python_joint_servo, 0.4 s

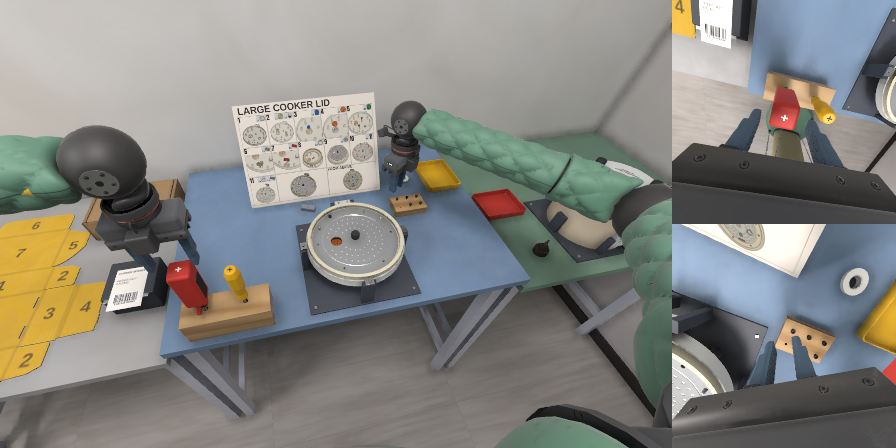R joints 59 49 -66 99 70 -92 7, 790 -305 94, 0 0 -100, 62 -79 0, 23. L joints 94 61 -97 142 -92 86 -96, 492 214 251, 0 0 -100, 6 -100 0, 62. Torso joints 782. Base. Head -10 48. Camera 141 -13 690, 66 -11 -74, -17 -99 0
right.servo_j([1.027, 0.863, -1.148, 1.724, 1.229, -1.607, 0.115])
right.gripper.move(0.023)
left.servo_j([1.634, 1.071, -1.691, 2.475, -1.613, 1.502, -1.681])
left.gripper.move(0.062)
torso.move(0.782)
base.move(0.000, 0.000, 0.000)
head.move(-0.169, 0.831)

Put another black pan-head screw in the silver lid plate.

right.servo_j([0.994, 0.862, -1.157, 1.680, 1.202, -1.558, 0.067])
